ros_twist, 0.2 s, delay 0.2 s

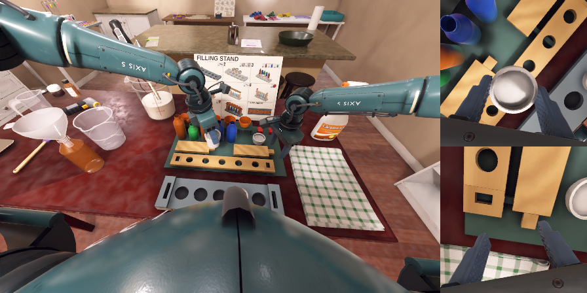R 485 -182 75, -1 1 -100, 92 39 0, 61. L 460 65 159, 10 -20 -98, -90 -44 0, 54. Base. Head 5 50. Camera 106 7 515, 64 6 -76, 9 -100 0

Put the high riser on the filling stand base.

right_twist: {linear: {x: 0.148, y: 0.100, z: -0.009}, angular: {x: 0.00, y: 0.00, z: 0.34}}
right_gripper: {position: 0.061}
left_twist: {linear: {x: -0.230, y: -0.051, z: -0.086}, angular: {x: -0.01, y: -0.03, z: -0.64}}
left_gripper: {position: 0.052}
cmd_vel: {linear: {x: 0.000, y: 0.000}, angular: {z: 0.00}}
head: {pan: 0.00, tilt: 0.00}
